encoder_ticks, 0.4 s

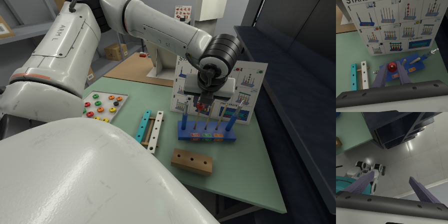R joints -15 100 58 129 -53 115 -127, 250 -340 287, 0 0 -100, 0 -100 0, 128. L joints 124 42 -117 122 -99 84 108, 477 233 181, 43 27 -86, 53 -85 0, 33. Torso joints 340. Base. Head 46 44. Camera 127 59 493, 50 52 -69, 72 -70 0
1875,3181,2710,3511,1444,3357,606,128,3460,2524,721,3434,921,3004,3282,33,340,0,0,2048,2570,2549

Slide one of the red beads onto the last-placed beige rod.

1875,3181,2710,3511,1444,3357,606,128,3338,2508,649,3450,761,2938,3381,1,340,0,0,2048,2569,2549
